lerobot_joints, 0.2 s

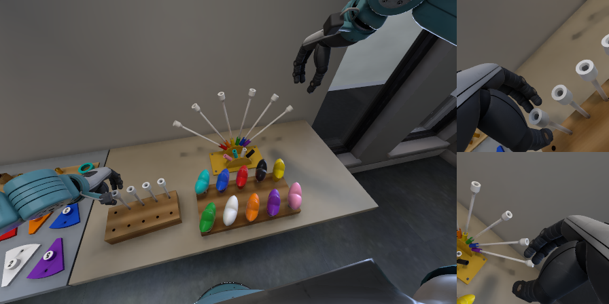R joints 113 64 -84 112 78 -83 48, 489 -300 422, 0 0 -100, 100 0 0, 36, tips 15 21 124, 24 72 125, 7 73 125. L joints 55 63 -69 124 33 -69 65, 451 257 154, 0 0 -100, -100 1 0, 35, tips 15 -22 124, 24 -72 125, 6 -72 125. Torso joints 372. Base. Head -13 48. Camera 124 -18 627, 65 -15 -74, -23 -97 0
{"right_j1.pos": 112.7, "right_j2.pos": 64.4, "right_j3.pos": -83.5, "right_j4.pos": 112.0, "right_j5.pos": 78.2, "right_j6.pos": -83.3, "right_j7.pos": 47.9, "right_grip.pos": 38, "right_thumb_x.pos": 15.1, "right_thumb_y.pos": 21.2, "right_thumb_z.pos": 124.4, "right_index_x.pos": 23.6, "right_index_y.pos": 72.2, "right_index_z.pos": 125.4, "right_middle_x.pos": 6.8, "right_middle_y.pos": 72.6, "right_middle_z.pos": 125.3, "left_j1.pos": 54.5, "left_j2.pos": 62.6, "left_j3.pos": -69.2, "left_j4.pos": 124.1, "left_j5.pos": 33.4, "left_j6.pos": -69.4, "left_j7.pos": 65.5, "left_grip.pos": 37, "left_thumb_x.pos": 15.0, "left_thumb_y.pos": -21.6, "left_thumb_z.pos": 123.8, "left_index_x.pos": 24.1, "left_index_y.pos": -71.9, "left_index_z.pos": 125.1, "left_middle_x.pos": 6.3, "left_middle_y.pos": -71.9, "left_middle_z.pos": 125.1, "t1.pos": 371.9, "forward.pos": 0.0, "left.pos": 0.0, "turn_left.pos": 0.0, "pan.pos": -13.0, "tilt.pos": 47.9}

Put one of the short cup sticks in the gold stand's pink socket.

{"right_j1.pos": 112.7, "right_j2.pos": 64.4, "right_j3.pos": -83.5, "right_j4.pos": 112.0, "right_j5.pos": 78.1, "right_j6.pos": -83.3, "right_j7.pos": 47.9, "right_grip.pos": 38, "right_thumb_x.pos": 15.1, "right_thumb_y.pos": 21.0, "right_thumb_z.pos": 124.4, "right_index_x.pos": 23.6, "right_index_y.pos": 72.3, "right_index_z.pos": 125.4, "right_middle_x.pos": 6.8, "right_middle_y.pos": 72.2, "right_middle_z.pos": 125.2, "left_j1.pos": 54.6, "left_j2.pos": 62.6, "left_j3.pos": -69.1, "left_j4.pos": 124.1, "left_j5.pos": 33.4, "left_j6.pos": -69.4, "left_j7.pos": 65.5, "left_grip.pos": 29, "left_thumb_x.pos": 15.0, "left_thumb_y.pos": -25.6, "left_thumb_z.pos": 123.8, "left_index_x.pos": 24.1, "left_index_y.pos": -67.9, "left_index_z.pos": 125.1, "left_middle_x.pos": 6.3, "left_middle_y.pos": -66.9, "left_middle_z.pos": 125.1, "t1.pos": 371.9, "forward.pos": 0.0, "left.pos": 0.0, "turn_left.pos": 0.0, "pan.pos": -13.0, "tilt.pos": 47.9}
